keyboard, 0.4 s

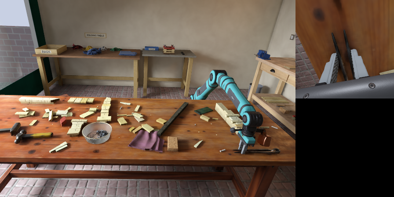R 604 759 885, 0 100 0, -1 0 100, 27. Base. Camera 1543, 2 44 90, 100 -4 0

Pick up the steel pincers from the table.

> r46 s2 l11 x3
